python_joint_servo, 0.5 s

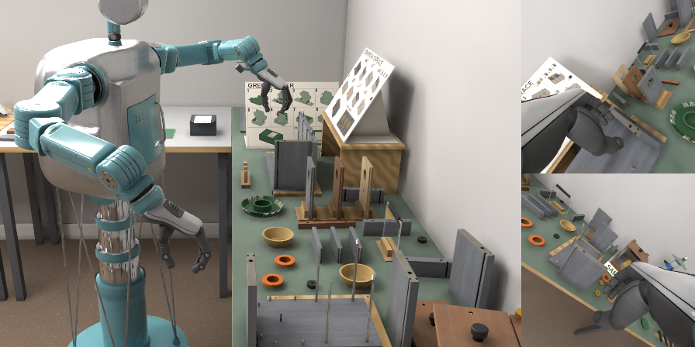R joints 93 78 -95 58 115 -52 -37, 492 -621 229, 0 0 -100, 99 15 0, 35, tips 15 22 124, 21 72 125, 4 71 125. L joints 84 73 -69 125 64 -77 52, 461 311 302, 0 0 -100, -100 0 0, 35, tips 15 -22 125, 21 -72 125, 4 -72 125. Torso joints 378. Base. Camera 861 -1516 788, -22 91 -36, 97 24 2
right.servo_j([1.618, 1.356, -1.665, 1.008, 2.005, -0.913, -0.651])
right.gripper.move(0.035)
right.move_thumb(0.015, 0.022, 0.124)
right.move_index(0.021, 0.072, 0.125)
right.move_middle(0.004, 0.071, 0.125)
left.servo_j([1.458, 1.274, -1.208, 2.173, 1.124, -1.339, 0.905])
left.gripper.move(0.035)
left.move_thumb(0.015, -0.022, 0.125)
left.move_index(0.021, -0.072, 0.125)
left.move_middle(0.004, -0.072, 0.125)
torso.move(0.378)
base.move(0.000, 0.000, 0.000)

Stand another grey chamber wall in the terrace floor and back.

right.servo_j([1.618, 1.359, -1.664, 1.005, 2.009, -0.915, -0.657])
right.move_thumb(0.015, 0.021, 0.124)
left.servo_j([1.460, 1.272, -1.207, 2.179, 1.124, -1.345, 0.909])
base.move(0.029, 0.028, 0.138)
